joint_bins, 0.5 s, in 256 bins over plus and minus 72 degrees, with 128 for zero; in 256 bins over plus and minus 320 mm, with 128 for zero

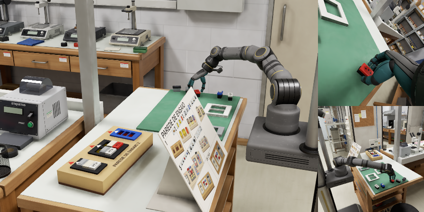R joints 71 71 54 50 -16 61 -72, 505 -356 40, 0 -1 -100, 88 47 0, 35, tips 13 15 104, 18 63 105, 3 63 105. Torso joints 587. Base. Camera 20 1656 793, 30 -88 -38, -95 -32 0

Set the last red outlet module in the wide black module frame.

128 128 128 127 128 128 128 57 128 130 128 128 126 128 128 126 128 128 128 128 128
